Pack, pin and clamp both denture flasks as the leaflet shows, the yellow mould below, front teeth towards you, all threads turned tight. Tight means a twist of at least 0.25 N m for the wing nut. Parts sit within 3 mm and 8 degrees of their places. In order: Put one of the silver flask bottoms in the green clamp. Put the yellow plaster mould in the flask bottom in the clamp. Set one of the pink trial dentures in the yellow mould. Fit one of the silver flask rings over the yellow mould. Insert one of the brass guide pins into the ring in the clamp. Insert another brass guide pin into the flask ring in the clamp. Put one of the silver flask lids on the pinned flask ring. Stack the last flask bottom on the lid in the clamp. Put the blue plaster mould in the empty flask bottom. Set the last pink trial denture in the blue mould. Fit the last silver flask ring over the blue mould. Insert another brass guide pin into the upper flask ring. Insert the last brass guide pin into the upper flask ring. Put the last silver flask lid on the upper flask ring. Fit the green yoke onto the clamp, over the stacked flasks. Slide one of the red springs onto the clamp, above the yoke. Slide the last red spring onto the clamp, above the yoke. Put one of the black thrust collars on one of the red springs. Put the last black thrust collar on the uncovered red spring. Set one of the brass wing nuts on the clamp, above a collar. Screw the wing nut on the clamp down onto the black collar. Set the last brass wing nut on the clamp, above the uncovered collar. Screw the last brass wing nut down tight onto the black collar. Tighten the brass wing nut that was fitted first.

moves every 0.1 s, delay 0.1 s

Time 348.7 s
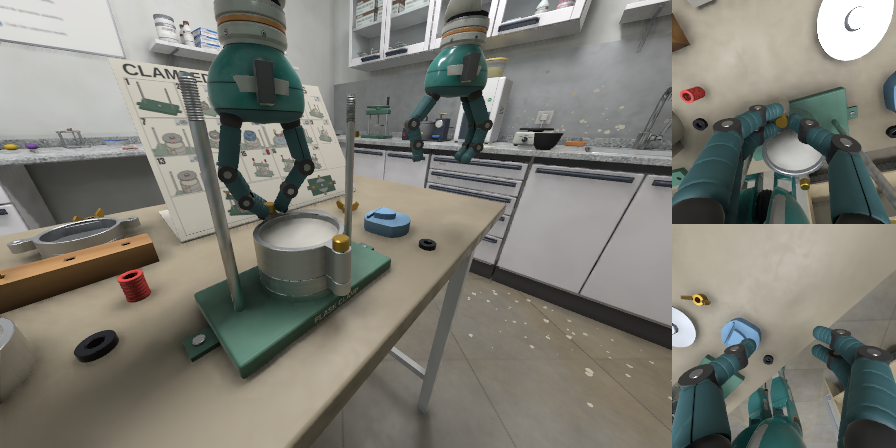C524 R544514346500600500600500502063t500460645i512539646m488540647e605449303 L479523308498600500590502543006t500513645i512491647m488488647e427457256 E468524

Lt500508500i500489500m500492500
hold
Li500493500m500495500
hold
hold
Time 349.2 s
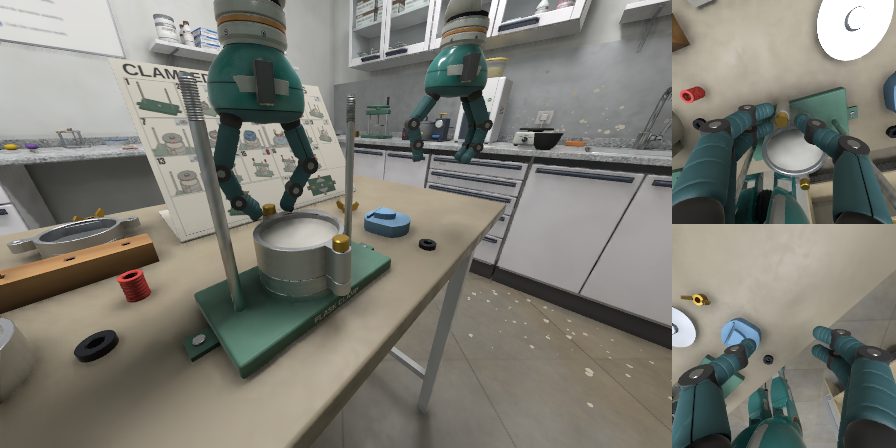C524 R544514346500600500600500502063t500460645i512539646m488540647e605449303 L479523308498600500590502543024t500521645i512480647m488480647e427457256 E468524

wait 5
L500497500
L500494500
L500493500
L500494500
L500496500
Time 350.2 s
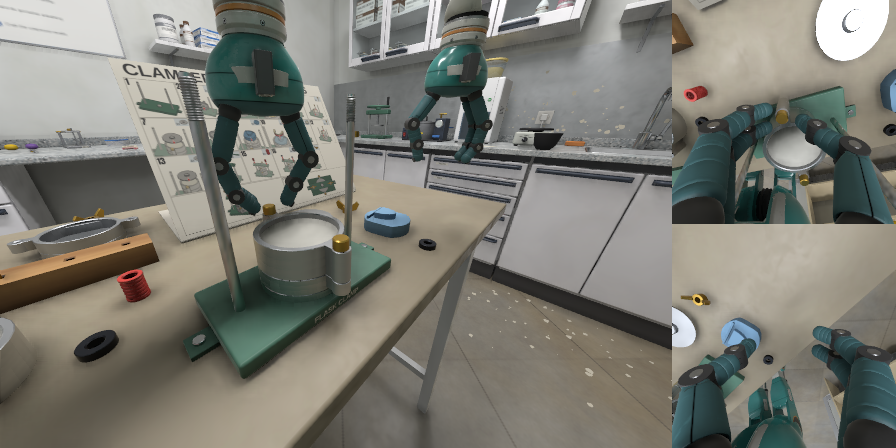C524 R544514346500600500600500502063t500460645i512539646m488540647e605449303 L479521308498600500590502543025t500521645i512479647m488479647e427456256 E468524

hold
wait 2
Lt500508503i500493502m500492502
Lt500523505i500477504m500477504
Lt500539504i500458503m500458503
Lt500542499i500455498m500456498
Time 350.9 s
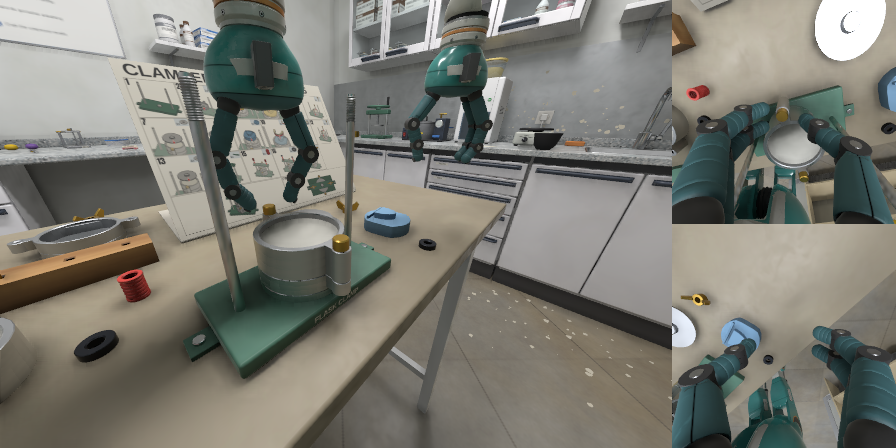C524 R544514346500600500600500502063t500460645i512539646m488540647e605449303 L479520308498600500590502543041t500529648i512472649m488472649e427455256 E468524

Lt500531496m500468496
Lt500518496i500484496
Lt500510497i500494498m500493498
hold
L499499500t500497499i500503499m500503499
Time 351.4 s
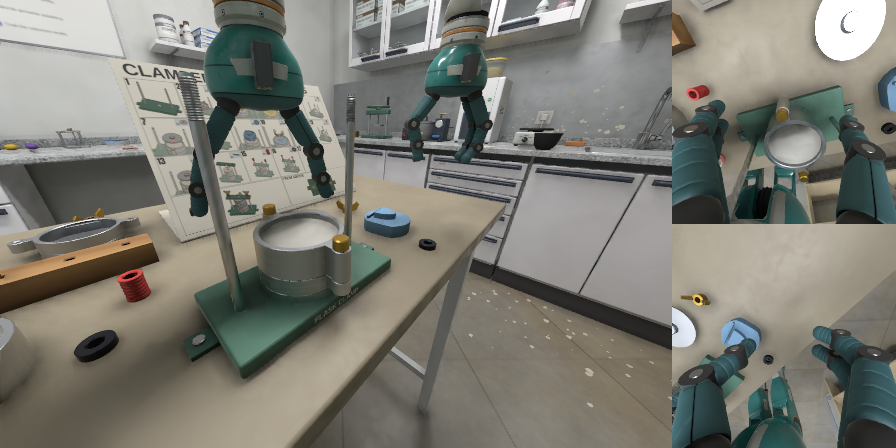C524 R544514346500600500600500502063t500460645i512539646m488540647e605449303 L479520308498600500590502543126t500574646i512427647m488427647e427455256 E468524

L496491498t500487500i500511500m500512500
L490484494
L478484488t500490499i500510499m500510499
L467488482t500493499i500510499m500510499
L460493479t500494499i500510499m500510499
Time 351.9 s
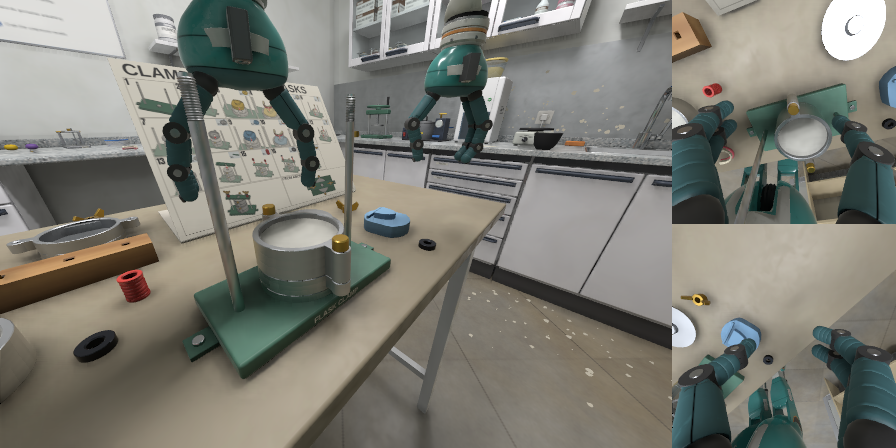C524 R544514346500600500600500502063t500460645i512539646m488540647e605449303 L474515306498600500590502543107t500563646i512438647m488439647e422452253 E468524

L458498478t500495500i500512500m500512500e462494475
L458502477t500494500i500513498m500513498
L459503477t500493500i500513494m500513493
L459503477t500491500i500513488m500513488
L458504478500501499500t500491499i500513486m500512486
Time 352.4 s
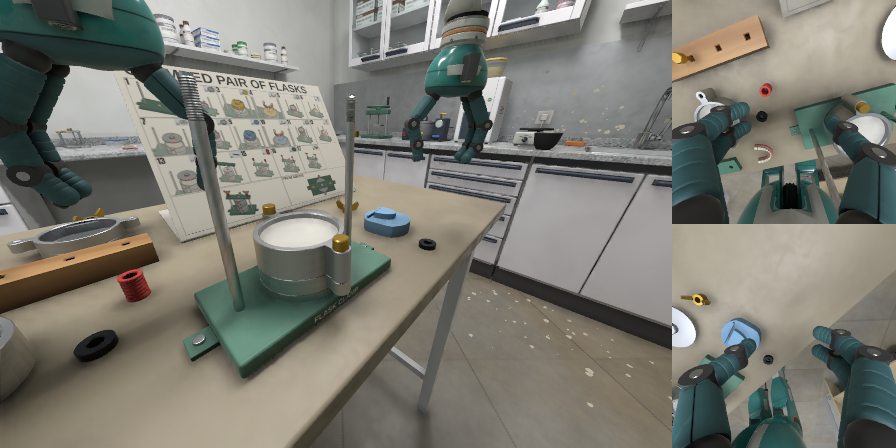C524 R544514346500600500600500502063t500460645i512539646m488540647e605449303 L451514293498600500590502543079t500553645i512457644m488458644e401450239 E468524

L458505478t500491496i500511490m500511491
L459505478t500491492i500509495m500508495
L459505477t500490489i500502499m500503499
L459505477499500500500t500488488i500503500m500503500e480499464
L459506477t500490492m500502500
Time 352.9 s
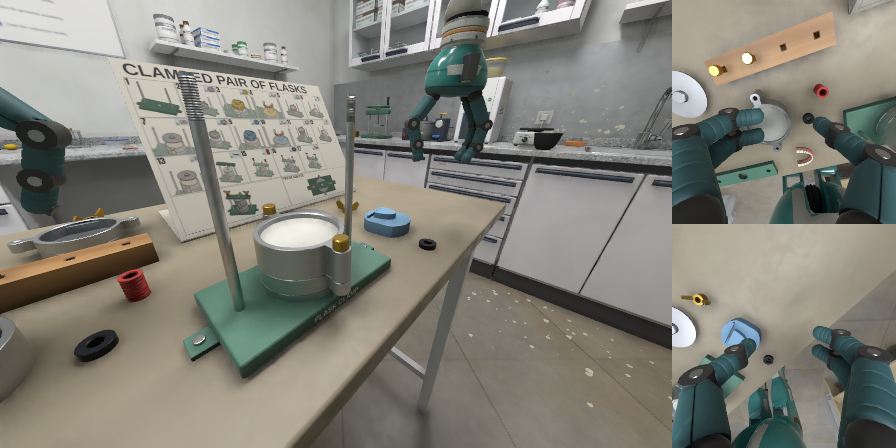C524 R544514346500600500600500502063t500460645i512539646m488540647e605449303 L428516281499600501591500542049t500538638i512473631m488473631e385452220 E468524

L459506478t500492496
L459507478t500502504i500504499m500504499
L459507478t500506503i500500499m500501500
L459509478t500497499
L460512478500500500500t500495496i500499500m500499500
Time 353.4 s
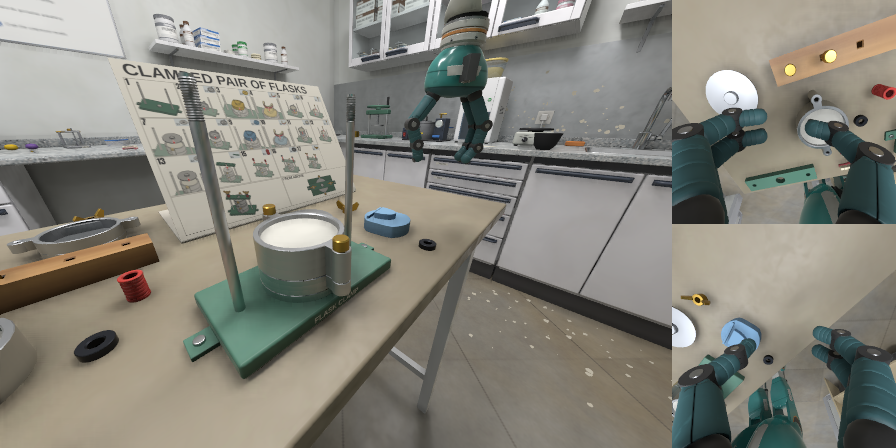C524 R544514346500600500600500502063t500460645i512539646m488540647e605449303 L406520269500600500591500542039t500532633i512476630m488476630e377453200 E468524

L463516480m500499500e495503472
L468520483e497502479
L479519489
L490516495
L497510498
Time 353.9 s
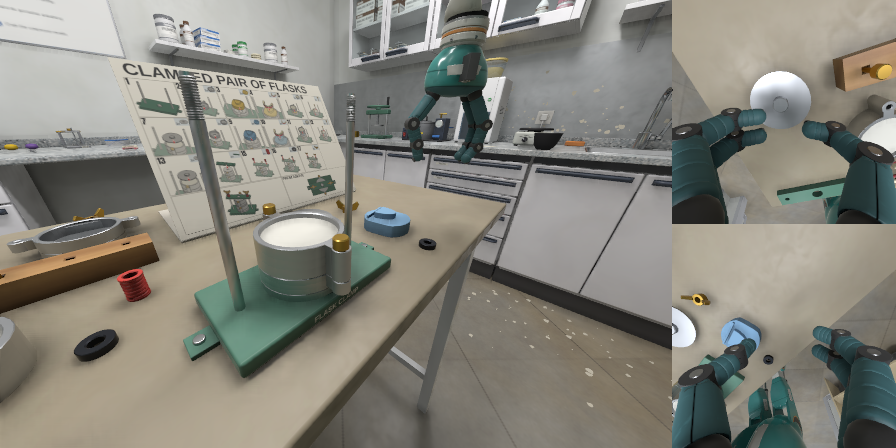C524 R544513346500600500600500502063t500460645i512539646m488540647e605449303 L388528259500600501591500542035t500527629i512475630m488475631e375454187 E468524

hold
hold
hold
hold
L501509501
L501518500
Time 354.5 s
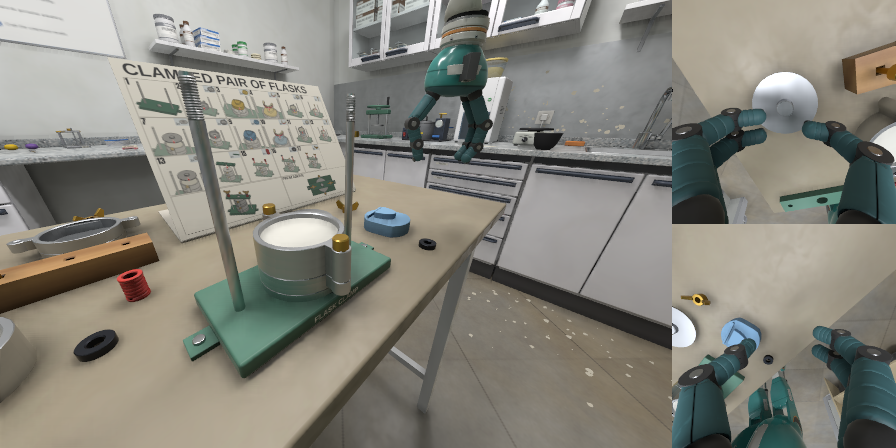C524 R544513346500600500600500502063t500460645i512539646m488540647e605449303 L387531258500600500591500542035t500527629i512475630m488475631e374455186 E468524

L501524500499501500500
L500523500
L500518500
L500510500
L500505500
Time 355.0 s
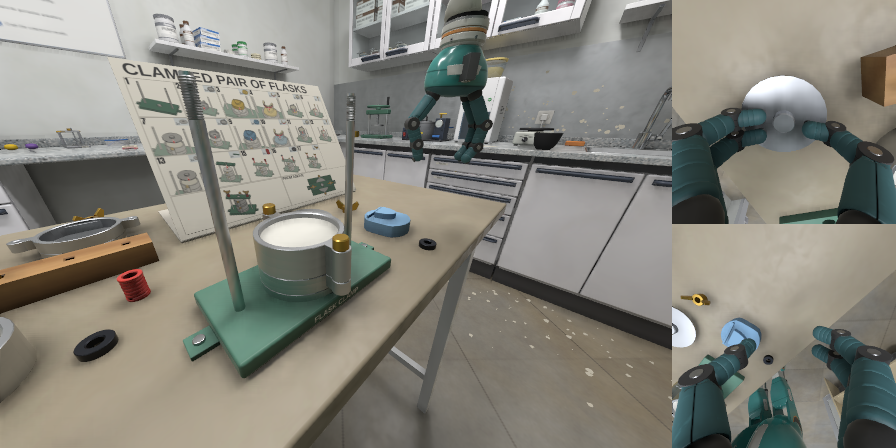C524 R544513346500600500600500502063t500460645i512539646m488540647e605449303 L387542259500600500591500541035t500527629i512475630m488475631e374460189 E468524

hold
hold
hold
Lt500493500i500508500m500508500
Lt500489500i500512500m500512500
Li500512500m500512500
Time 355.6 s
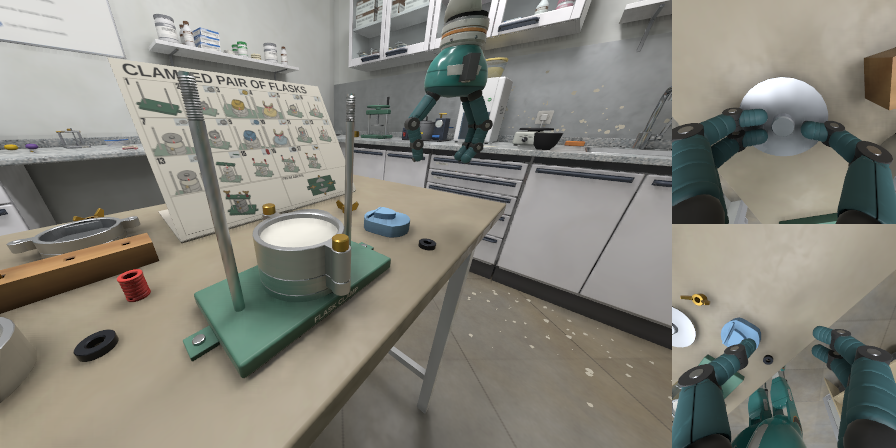C524 R544514346500600500600500502063t500460645i512539646m488540647e605449303 L387543259500600500591500541028t500524629i512478630m488478630e374461189 E468524

L500501499t500492500i500505500m500505500
Lt500505500i500499500m500499500
Lt500500498i500504498m500504498
Lt500494495i500509495m500509495
Lt500489493i500511494m500511494
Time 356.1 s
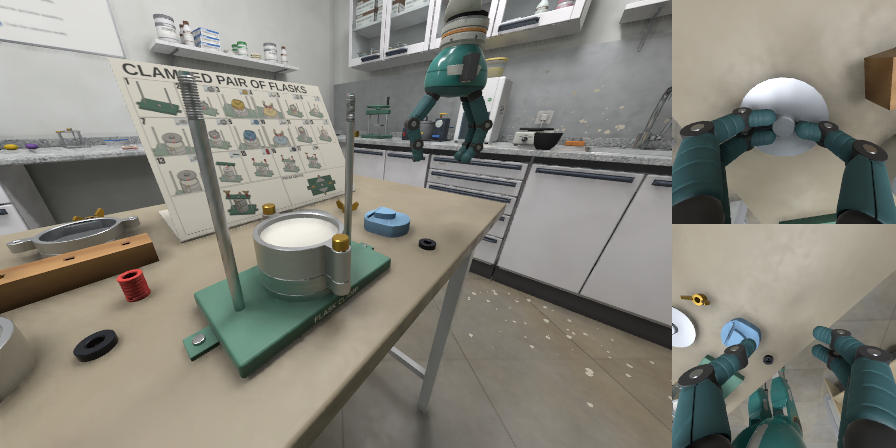C524 R544514346500600500600500502063t500460645i512539646m488540647e605449303 L387543259500600500591500541017t500519628i512485630m488485630e374461189 E468524

hold
Lt500486494i500513495m500512495
hold
Lt500486493m500513494
Li500513493
L500499500
L500494500
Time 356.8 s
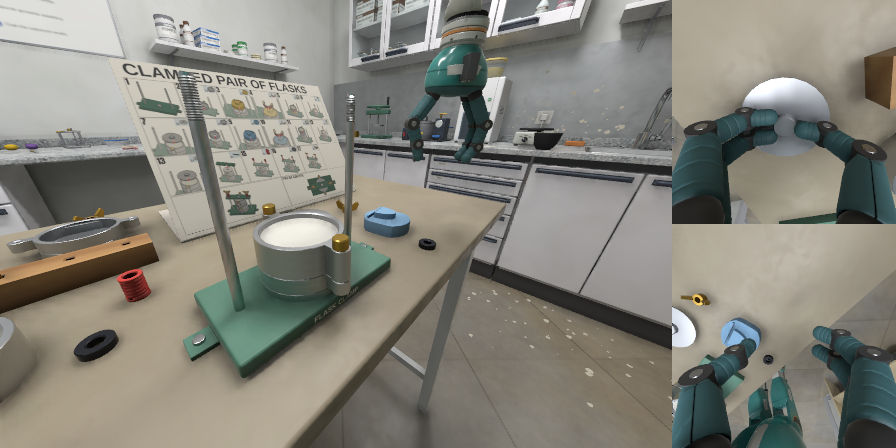C524 R544513346500600500600500502063t500460645i512539646m488540647e605449303 L387543259500600500591500541016t500519629i512486631m488486631e374461189 E468524

L501486501t500487493i500512494m500512494
L503478503
L511471507t500488493
L521465515500501499500
L532464522500502499500i500511493m500511493e506486524
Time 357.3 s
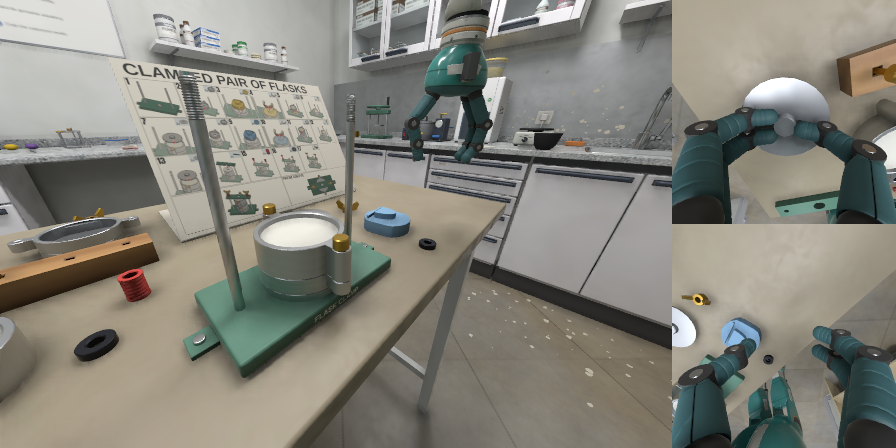C524 R544513346500600500600500502063t500460645i512539646m488540647e605449303 L391532261500600500591500541015t500519629i512486631m488486631e374457189 E468524

L539467526500502500500t500489494
L544470528500502500500
L546474528500502500500i500511494m500511494
L546474528500502500500
L547474527500502500500e520488541
